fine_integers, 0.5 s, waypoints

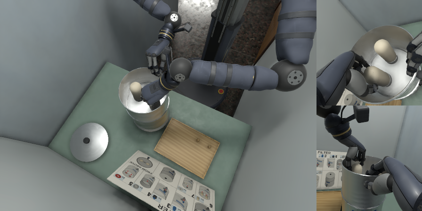R 455 70 302, 46 54 -70, 87 -12 49, 0, tips 15 40 124, 23 55 125, 5 53 126, -10 43 56, -22 42 51. L 545 136 288, -1 2 -100, -89 46 1, 27, tips 15 -17 124, 15 -75 125, 6 -44 66, -10 -40 59, -21 -39 54. Base. Camera 690 396 995, -18 -30 -94, -75 66 -6
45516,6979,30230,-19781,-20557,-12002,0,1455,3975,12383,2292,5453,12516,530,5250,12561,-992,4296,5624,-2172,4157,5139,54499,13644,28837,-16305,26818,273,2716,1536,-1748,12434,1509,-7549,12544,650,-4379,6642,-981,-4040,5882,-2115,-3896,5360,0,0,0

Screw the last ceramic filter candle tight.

45596,6894,30276,-19804,-20558,-12077,0,1664,5943,11591,2098,4356,12069,521,4149,11973,-1009,4285,5593,-2106,4069,5220,54254,13373,28859,-3366,31310,128,1248,1603,-3949,11930,1798,-5202,11945,651,-4482,6237,-983,-4111,5729,-2129,-4036,5163,12,0,3
